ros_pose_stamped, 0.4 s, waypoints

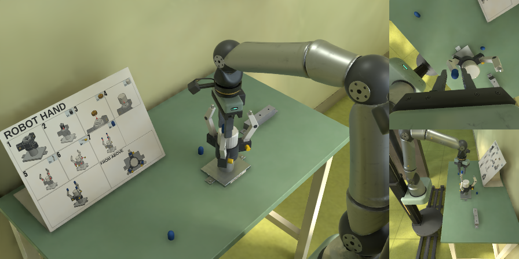R 467 3 218, -2 1 -100, 87 -50 -2, 35. Base. Camera -166 775 1073, 53 -54 -65, -72 -70 0
pose: {position: {x: 0.4674, y: 0.0035, z: 0.2179}, orientation: {x: -0.865, y: -0.502, z: 0.003, w: 0.010}}
gripper: {position: 0.0355}
base: {forward: 0.0000, left: 0.0000, turn_left: 0.000}

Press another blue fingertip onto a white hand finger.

pose: {position: {x: 0.4642, y: 0.0246, z: 0.2413}, orientation: {x: -0.852, y: -0.523, z: 0.000, w: 0.011}}
gripper: {position: 0.0405}
base: {forward: 0.0000, left: -0.0001, turn_left: 0.000}
